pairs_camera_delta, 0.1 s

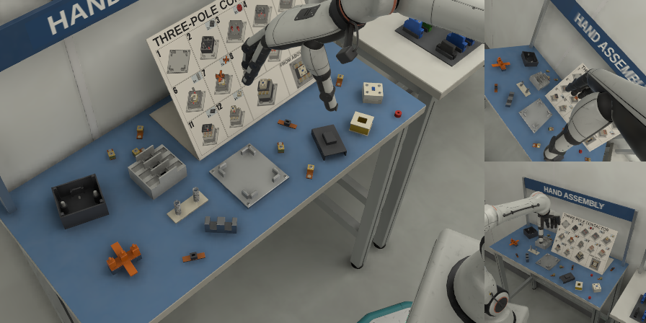R 87 -135 1143, 0 62 79, -89 -35 28, 136, tips 21 -15 175, 30 148 177, 6 149 178, -18 150 173, -40 147 146. Base. Camera 1115, 0 -62 -79

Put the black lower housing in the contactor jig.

position x=+0 y=+1 z=-1 | base forward=+3 left=-1 turn_left=+0.0
